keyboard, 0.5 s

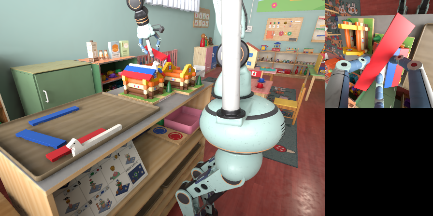R -52 108 1003, 25 90 36, -80 40 -44, 51, tips 0 -31 147, 29 18 147, -30 18 147. Base. Camera 1197, 0 40 92, 100 -1 0

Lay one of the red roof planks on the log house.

> d58 f17 w73 i1 q16 l12 x15
